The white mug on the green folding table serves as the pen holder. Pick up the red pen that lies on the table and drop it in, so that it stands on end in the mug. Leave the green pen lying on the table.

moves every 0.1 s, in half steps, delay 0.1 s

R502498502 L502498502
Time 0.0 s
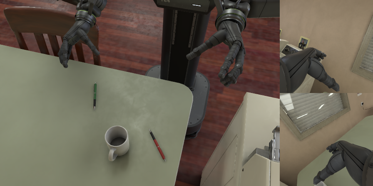C557 R452642375535540415407504464081t513490603i518589604m503590605r489590602l476588586e413645477 L531601332426532441451534580080t513510603i518411604m503410605r489410602l476412586e626600385

Lm500501500
Li498500500m500516499r500509501l500502501
Li497500500m500537488r500536496l502520506
Li496500500m501547468r502554473l505545497
Li497500500m502535463r502544457l506551473
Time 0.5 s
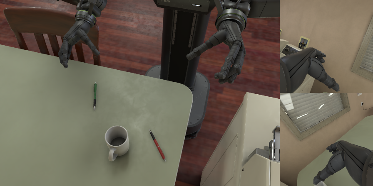C557 R452642375535540415407504464081t513490603i518589604m503590605r489590602l476588586e413645477 L531601332426532441451533581068t513510603i515411604m504448592r489447597l478435591e626600385

Lr502520462l504533460
hold
Lm500501494l500500488
Lr500499496l500499496
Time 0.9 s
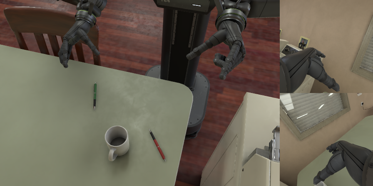C557 R452642375535540415407504464081t513490603i518589604m503590605r489590602l476588586e413645477 L531601332426532441451534581060t513511603i513411604m505464566r491467559l482468553e626600385

L501502504499502496500t500494501i500505501m500500497
L503508505502504491500t500489501i500511501
L506520507504512479500t500488501i500511501r500500499
L508534509505518466500t500487500i500512500
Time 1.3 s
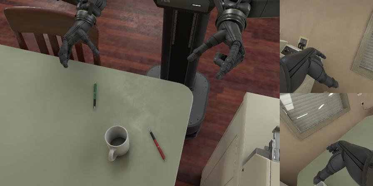C557 R452642375535540415407504464081t513490603i518589604m503590605r489590602l476588586e413645477 L531602332426535443453534581048t513503604i513420605m505464563r491466556l482467550e626600385

L508552511502528451500t500488500i500513500
L509570515498536439500t500487500i500512500e531504520
L505588515491542433500t500496500i500505500e526506517
L502602518484544430500t500489499i500510499m500500499r500500499l500500499e518508511
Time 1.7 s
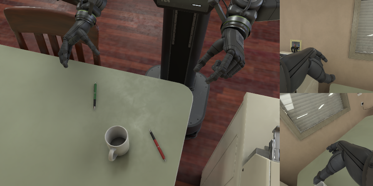C557 R452642375535540415407504464081t513490603i518589604m503590605r489590602l476588586e413645477 L532612334431557455479544587026t513488605i513434605m505464563r491466556l482467550e631601388

L494614520478544429500t500501500i500502500m500500499r500501500e504512499
R500500502 L488622521472542430500t500497500i500503500m500499500r500501500e494514489
L480628522466540433500t500495499i500506499m500499500r501500500e477516478
L476632521462536434500t501478495i502521494m500500498r500499498l501500499e463518469
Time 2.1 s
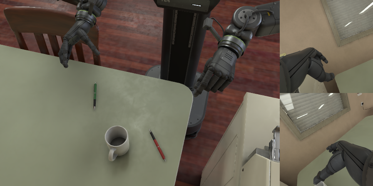C557 R452642375535540415407504464081t513490603i518589604m503590605r489590602l476588586e413645477 L531633338449577461523556580021t513485604i513438605m505463562r492467556l482467550e633603389

L470634522463532436500t500498500i500502500m500501500r500499500l501500500e447520460
L464638524461528437500i499493502l500500501e427522451
R500498502 L458638523463524436500r500500501e407530445
L452640524465520436500t500505501e395544444
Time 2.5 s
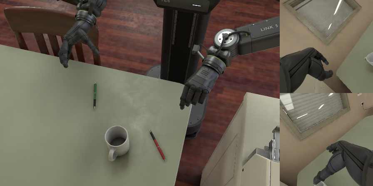C557 R452642375535540415407504464081t513490603i518589604m503590605r489590602l476588586e413645477 L525660341475582448562554556015t513480604i513441605m505464562r492466555l482467550e621607380

L446640525470516435500e379554447
L440638526477514435500e369562455
L436630525485512436500e359552467
L435620523494508438500e351542481
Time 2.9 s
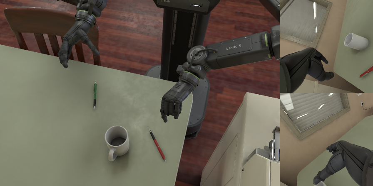C557 R451642375535540415407504464081t513490603i518589604m503590605r489590602l476588586e413645477 L516684344502578437584533543018t513482605i513439606m505464562r492466555l482467550e599617371

L443602520501506445500e364526495
L450580516507504456500e391524504
L464556513510504467500e430526506
Re500500498 L475534509508502478500e460526502
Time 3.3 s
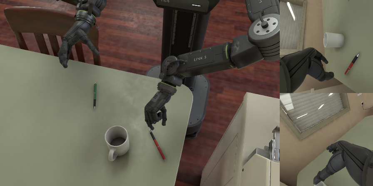C557 R451642375535540415407504464081t513490603i518589604m503590605r489590602l476588586e413645477 L508699347521575438591508540018t513482605i513439606m505464562r492466555l482467550e581621371

L489518506506502489500e482518502
Le492512500
Re500502502
hold
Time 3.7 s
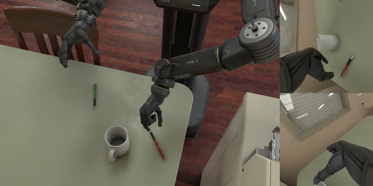C557 R451642375535540415407504464081t513490603i518589604m503590605r489590602l476588586e413644477 L505702348526576440592500539018t513482605i513439606m505464562r492466555l482467550e576624371

hold
hold
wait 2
L504496501
hold
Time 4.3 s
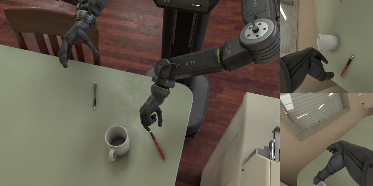C557 R451642375535540415407504464081t513490603i518589604m503590605r489590602l476588586e413645477 L506702348526576440592500539018t513482605i513439606m505464562r492466555l482467550e577625371

L504498501
hold
hold
L502516502e500524502
L502534500e506546501
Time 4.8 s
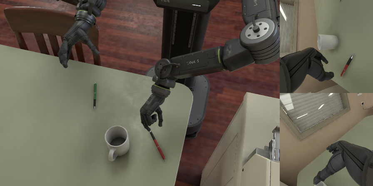C557 R451642375535540415407504464081t513490603i518589604m503590605r489590602l476588586e413645477 L506702348526576440592500539018t513482605i513439606m505464562r492466555l482467550e577625371

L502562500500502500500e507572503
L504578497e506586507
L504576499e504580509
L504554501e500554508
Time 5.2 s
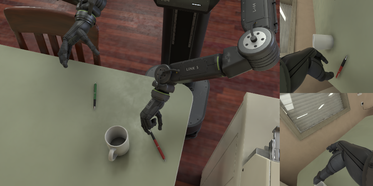C557 R451642375535540415407504464081t513490603i518589604m503590605r489590602l476588586e413645477 L506711347526576440592500539018t513482605i513439606m505464562r492466555l482467550e578635371

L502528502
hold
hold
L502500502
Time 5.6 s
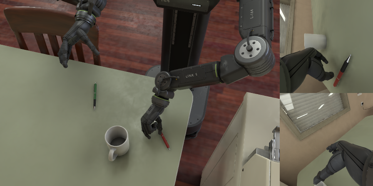C557 R451642375535540415407504464081t513490603i518589604m503590605r489590602l476588586e413645477 L506718347525576440592500539018t513482605i513439606m505464562r492466555l482467550e578641372

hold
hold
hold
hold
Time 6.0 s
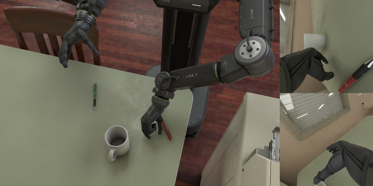C557 R451642375535540415407504464081t513490603i518589604m503590605r489590602l476588586e413645477 L506718347525576440592500539018t513482605i513439606m505464562r492466555l482467550e578641372

hold
L505488503500502500500
L508478511500504500500
L518472529500506500500
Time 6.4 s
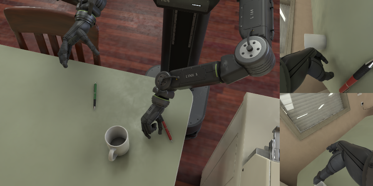C557 R451642375535540415407504464081t513490603i518589604m503590605r489590602l476588586e413645477 L506718347525576440592500538018t513482605i513439606m505464562r492466555l482467550e578641372

L528476549502508500500
L534494558502508500500
L534514556502506502500e522508500
L524526540
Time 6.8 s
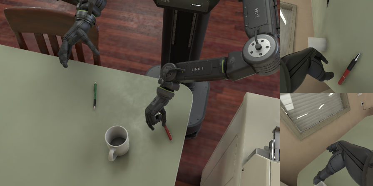C557 R451642375535540415407504464081t513490603i518589604m503590605r489590602l476588586e413645477 L510715355522576439594500534018t513482605i513439606m505464562r492466555l482467550e583639371

L513526522500502500500
L506518509
hold
hold
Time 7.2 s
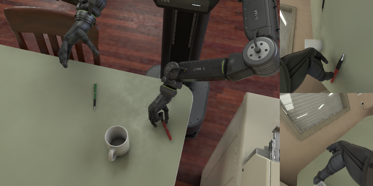C557 R451642375535540415407504464081t513490603i518589604m503590605r489590602l476588586e413645477 L512719359521576439595500533018t513482605i513439606m505464562r492466555l482467550e584642372

hold
L503486504
L506478507502502502500
L513482522
L518496537504502501500
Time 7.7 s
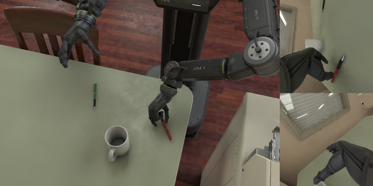C557 R451642375535540415407504464081t513490603i518589604m503590605r489590602l476588586e413645477 L513717359521577439595500532018t513482605i513439606m505464562r492466555l482467550e585641372

L515510536
L511516524
L506514511
L503506505
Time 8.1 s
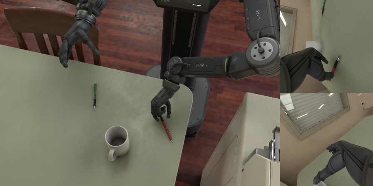C557 R451642375535540415407504464081t513490603i518589604m503590605r489590602l476588586e413645477 L515718365520578441595500532018t513482605i513439606m505464562r492466555l482467550e586642372

hold
hold
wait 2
L502504500e494498499
L500508500
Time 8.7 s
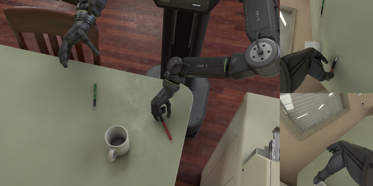C557 R451642375535540415407504464081t513490603i518589604m503590605r489590602l476588586e413645477 L515719365520578441595500532018t513482605i513439606m505464562r492466555l482467550e586643372

L500512500
L500512500
L502514502
L502514502
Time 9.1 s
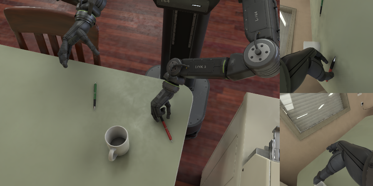C557 R451642375535540415407504464081t513490603i518589604m503590605r489590602l476588586e413645477 L515721365520578441595500532018t513482605i513439606m505464562r492466555l482467550e585644372

L502514502
L500512502
L502498502
hold
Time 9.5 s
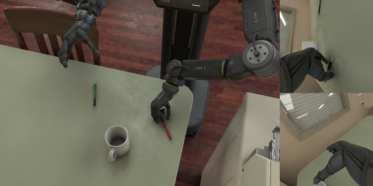C557 R451642375535540415407504464081t513490603i518589604m503590605r489590602l476588586e413645477 L515723365520578440595500532018t512482605i512440605m505464562r492466555l482467550e585645373

hold
L502498500
hold
hold
Lt500497500i500502500
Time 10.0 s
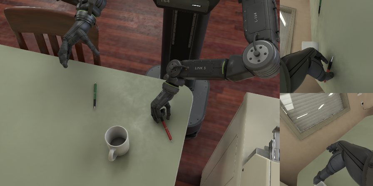C557 R451642375535540415407504464081t513490603i518589604m503590605r489590602l476588586e413645477 L515723365520578441595500532018t513482605i513439606m505464562r492466555l482467550e585645373

Lt500494500i500506500
hold
Lt500495500i500506500
Lt500496500i500506500
Lt500496500i501506500
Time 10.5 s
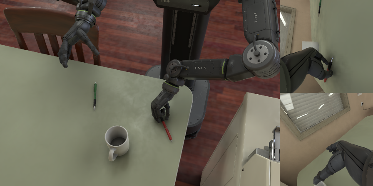C557 R451642375535540415407504464081t513490603i518589604m503590605r489590602l476588586e413645477 L515723365520578441595500532009t513477605i513445606m505464562r492466555l482467550e585645373

Lt500495500i501507500
Lt500495500i501507500
Lt500495500i501507500
hold
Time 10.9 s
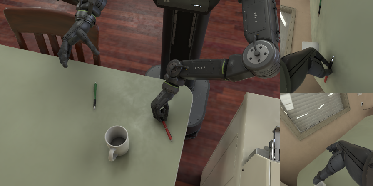C557 R451642375535540415407504464081t513490603i518589604m503590605r489590602l476588586e413645477 L515722365520578440595500532001t513472605i513451606m505464562r492466555l482467550e585645373

Lt500496499i501506498r500500499l500500499
Lm500499498r500500498l501500498
Lt501496498m500500498
Li500503499m500500498r500500498l500500498
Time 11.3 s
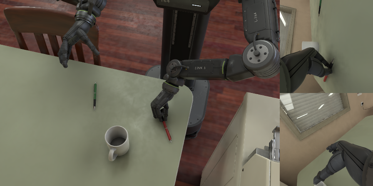C557 R451642375535540415407504464081t513490603i518589604m503590605r489590602l476588586e413645477 L515722365520578441595500532000t512472605i514455606m505464562r492466555l482467549e585645373

hold
hold
L502490502
L502478500498500502500
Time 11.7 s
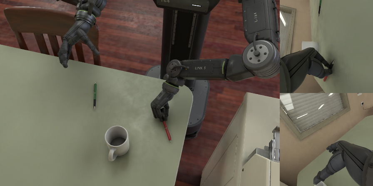C557 R451642375535540415407504464081t513490603i518589604m503590605r489590602l476588586e413645477 L515723365520578441595500532001t512473605i514456606m505464560r492466553l482467547e585645373

L497456495496500511500
L489438488492498522500
L479418476492498540500e540480496
L468404464493496558500e553484498
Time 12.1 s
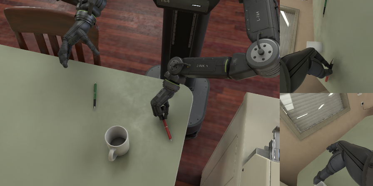C557 R451642375535540415407504464081t513490603i518589604m503590605r489590602l476588586e413645477 L514717364516578439595505532001t512473605i514456606m505464560r492466553l482467547e588643372

L460394451502496573500e562490502
L452392446514496579500e560496504
L448396445528496578500
L442402446542494575500
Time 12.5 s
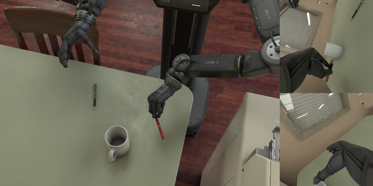C557 R451642375535540415407504464081t513490603i518589604m503590605r489590602l476588586e413645477 L506700357488579440585539535001t512473605i514456606m505464560r492466553l482467547e597641372

L438410447555492571500
L436418448566490564500e498504500
L435430452573486557500e479496496
L436438456577484548500e466484493
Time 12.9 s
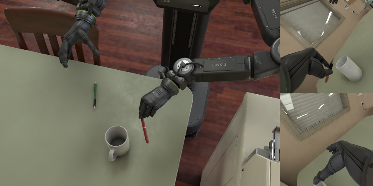C557 R451642375535540415407504464081t513490603i518589604m503590605r489590602l476588586e413645477 L494684348457582462562557553001t512473605i514456606m505464560r492466553l482467547e601641373

L438448464579480539500e453476491
L439458469579478529500
L444466477573476520500
L451474481566476511500
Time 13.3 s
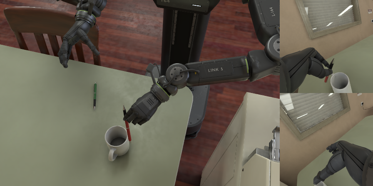C557 R451642375535540415407504464081t513490603i518589604m503590605r489590602l476588586e413645477 L481675342438578498540534585001t512473605i514456606m505464560r492466553l482467547e591636371

L463480487554478503500
L472486491543482500500
L481492496528488498500
L489494498518492498500
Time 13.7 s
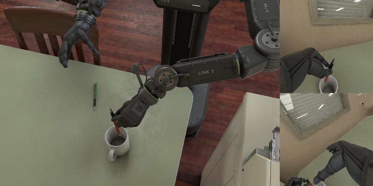C557 R451642375535540415407504464081t513490603i518589604m503590605r489590602l476588586e413645477 L475672340435575513529508595001t512473605i514456606m505464560r492466553l482467547e584632371

L496498501e486488501
L500498500
hold
hold
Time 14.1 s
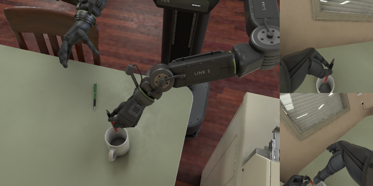C557 R451642375535540415407504464081t513490603i518589604m503590605r489590602l476588586e413645477 L473671340435574517526500597001t512473605i514456606m505464560r492466553l482467547e581630371

L502508502
L502520502
L502542500
L504560499
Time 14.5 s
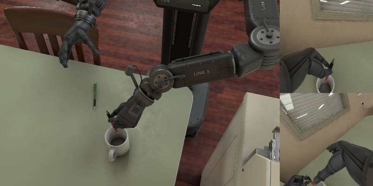C557 R451642375535540415407504464081t513490603i518589604m503590605r489590602l476588586e413645477 L473673339435574517526500597001t512473605i514456606m505464560r492466553l482467547e581630371

L504576499
L506582499e491550508
L504576501e489544508
L504564501
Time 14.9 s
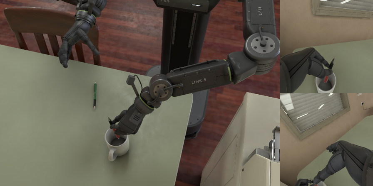C557 R451642375535540415407504464081t513490603i518589604m503590605r489590602l476588586e413645477 L473685339435574517526500597001t512473605i514456606m505464560r492466553l482467547e580638372

L504546501
L504530501
L504514501
hold
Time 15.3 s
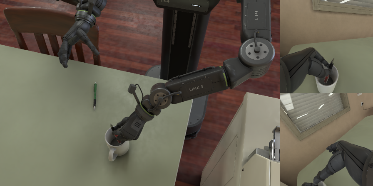C557 R451642375535540415407504464081t513490603i518589604m503590605r489590602l476588586e413645477 L473695339435574517526500597001t513473605i514456606m505464560r492466553l482467547e579644373

hold
hold
L502500502t501495499i500501499m500500499
L502502502t500498500i500501500
Lt500501500i500499500m500500501
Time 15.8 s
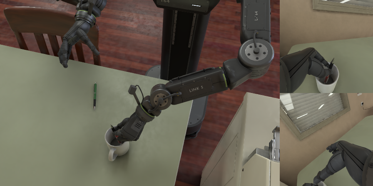C557 R451642375535540415407504464081t513490603i518589604m503590605r489590602l476588586e413645477 L474695339435574517526500597001t513473605i514455606m505464559r492466553l482467547e579644373

Lt500501500m500500501
L504490501t500502499i499498500
L508478500t500502500i499496501
L520454496t500505500i498489501
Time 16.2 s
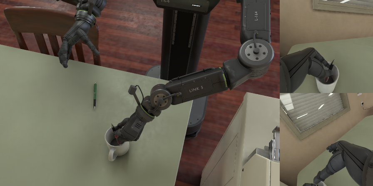C557 R451642375535540415407504464081t513490603i518589604m503590605r489590602l476588586e413645477 L474695339435574517526500597003t512476605i514456606m505464560r492466553l482467547e579645373

L535436493t500510500i498480500m500500501r500500502l500500501
L556424487t500513500i499482499m500500502e556442487
L572420483t501515499i500481498l500500501
L578426480t500517500i500484499r500500501l500500501
